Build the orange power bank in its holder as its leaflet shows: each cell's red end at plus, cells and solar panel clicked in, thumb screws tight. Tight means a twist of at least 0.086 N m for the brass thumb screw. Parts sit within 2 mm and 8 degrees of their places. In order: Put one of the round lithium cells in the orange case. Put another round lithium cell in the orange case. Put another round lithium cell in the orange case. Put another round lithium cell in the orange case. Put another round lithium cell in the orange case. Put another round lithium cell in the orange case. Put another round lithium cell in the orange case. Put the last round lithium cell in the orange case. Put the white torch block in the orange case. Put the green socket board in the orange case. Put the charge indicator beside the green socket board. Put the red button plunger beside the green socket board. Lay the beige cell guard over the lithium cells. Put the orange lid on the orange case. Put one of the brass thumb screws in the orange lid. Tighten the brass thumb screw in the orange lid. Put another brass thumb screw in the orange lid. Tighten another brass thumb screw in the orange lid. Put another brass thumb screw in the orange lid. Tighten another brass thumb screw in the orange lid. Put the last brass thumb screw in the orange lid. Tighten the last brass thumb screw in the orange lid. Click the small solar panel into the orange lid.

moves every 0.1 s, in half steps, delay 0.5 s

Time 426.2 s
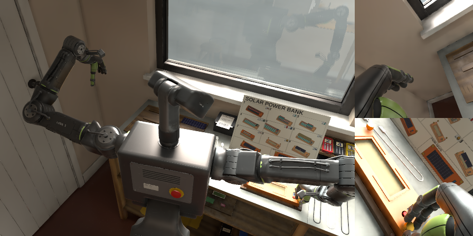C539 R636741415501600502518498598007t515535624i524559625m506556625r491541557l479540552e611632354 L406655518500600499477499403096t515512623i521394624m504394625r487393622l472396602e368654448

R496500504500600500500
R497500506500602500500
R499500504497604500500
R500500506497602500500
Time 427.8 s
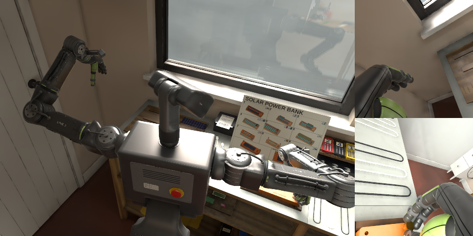C539 R634741416503600496550495413006t514536624i524559626m506557625r490543556l478542551e625663373 L406655518500600499477499403096t515512623i521394624m504394625r487393622l472396602e368654448

R500498500500492500500t500496500i500505500m500505500
R500498500500460500500t501495500i500506500m500507500r500499504l500499503
R500500497500416500500i500504500e477500441
R499500496501394501500t501498500i499501500r500498507l501498506
R497498497501388501500
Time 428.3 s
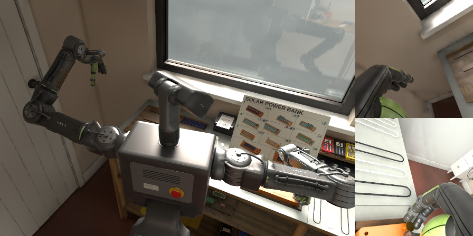C539 R634740416503600496551495414010t514534625i524560626m506558625r490543556l478542551e624663372 L406655518500600499477499403096t515512623i521394624m504394625r487393622l472396602e368654448

R499498496500386500500m501500500r500501503l500500503
R500498497501386499500r500500502l500500502e431466399
R501498499501388499500r500500502l500500502
R500498500501394499500r500499502
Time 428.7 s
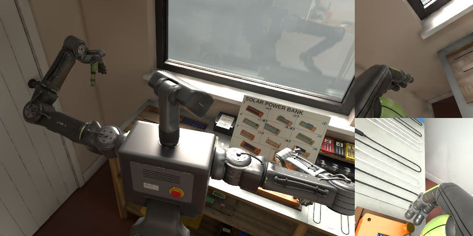C539 R634741416503600498587496451021t515529624i524565626m506565625r490542560l478540554e621663361 L407655519500600499477499403096t515512623i521394624m504394625r487393622l472396602e368654448

R501498499500400500500
R501498499501410501500r500499501
R503498500501418501500
R504498501503420500500
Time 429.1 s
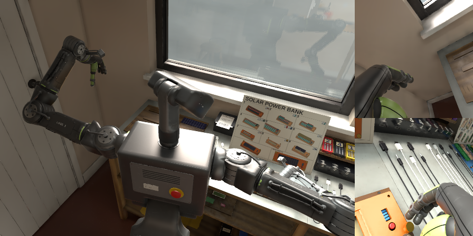C539 R635741415503600500595497532020t515529624i523565626m507565625r490541564l478540558e608656341 L406655518500600499477499403096t515512623i521394624m504394625r487393622l472396602e368654448

R503500503503422500500
R501500501501422501500e535466573
R500500503500410503500
R501500501499396501500
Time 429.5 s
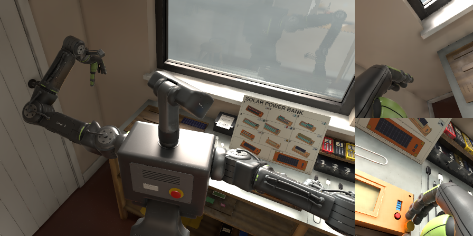C539 R635741415503600501553498585020t515529624i523565626m507565625r490540566l478539559e606640342 L406655518500600499477499403096t515512623i521394624m504394625r487393622l472396602e368654448

R500500500499388501500
R499500501500388503500
R500500503500388503500
R500500503500388500500
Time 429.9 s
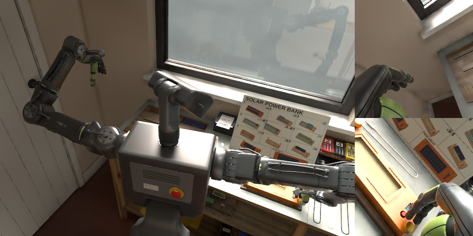C539 R636740415502600502492498600020t515529624i523565626m507565625r490540566l478539559e613632358 L406655518500600499477499403096t515512623i521394624m504394625r487393622l472396602e368654448

R499498501500388500500
R499498504499388501500
R499498504500388500500
R499498504500388500500
